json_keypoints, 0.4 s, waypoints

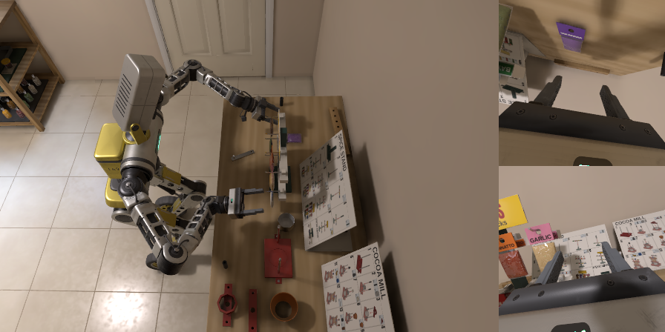R 511 -229 218, 96 -4 26, -4 -100 0, 72. L 597 272 121, 86 -8 -50, 8 100 -1, 72. Base. Camera 509 -838 1402, -3 54 -84, 100 0 -4
{"right": {"points": [394.7, -224.8, 187.0, 512.2, -182.9, 218.3, 508.9, -275.2, 218.0]}, "left": {"points": [492.9, 281.0, 180.9, 600.5, 317.7, 120.7, 592.9, 225.7, 121.9]}, "base": [0.0, 0.0, 0.000]}

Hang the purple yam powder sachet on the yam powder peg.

{"right": {"points": [412.4, -293.4, 201.1, 529.9, -251.5, 232.4, 526.6, -343.8, 232.0]}, "left": {"points": [544.4, 267.4, 159.8, 632.6, 302.7, 73.1, 623.7, 210.8, 75.8]}, "base": [-0.3, 0.0, 0.000]}
